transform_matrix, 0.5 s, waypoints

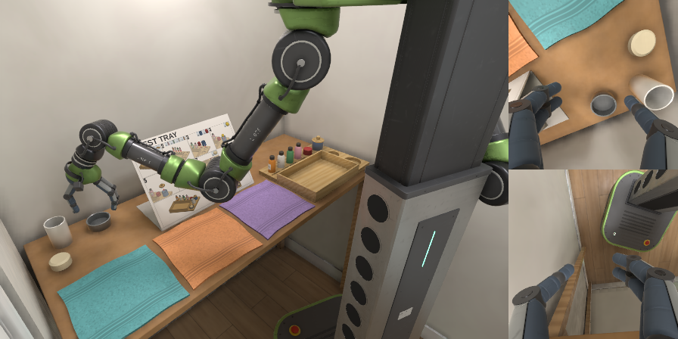R 167 -295 -12, 0 0 -100, -34 94 0, 55, tips 0 -37 146, 12 36 147, -12 36 147. L 352 743 134, -1 -1 -100, 20 98 -1, 91, tips 0 55 146, 12 -54 147, -12 -53 147. Base. Camera -519 574 677, 81 -32 -50, -38 -93 -2
right matrix: -0.939 -0.344 0.000 0.167 -0.344 0.939 0.000 -0.295 0.000 0.000 -1.000 -0.012; gripper: 0.055; thumb: 0.000 -0.037 0.146; index: 0.012 0.036 0.147; middle: -0.012 0.036 0.147
left matrix: -0.980 0.199 -0.006 0.352 0.199 0.980 -0.009 0.743 0.004 -0.010 -1.000 0.134; gripper: 0.091; thumb: 0.000 0.055 0.146; index: 0.012 -0.054 0.147; middle: -0.012 -0.053 0.147
base: 0.000 0.000 0.000

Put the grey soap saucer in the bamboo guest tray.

right matrix: -0.939 -0.344 0.000 0.168 -0.344 0.939 0.001 -0.296 0.000 0.001 -1.000 -0.012; index: 0.012 0.036 0.146; middle: -0.012 0.036 0.146
left matrix: -0.948 0.319 0.000 0.427 0.319 0.948 -0.005 0.765 -0.002 -0.005 -1.000 0.100; gripper: 0.092; thumb: 0.000 0.054 0.146
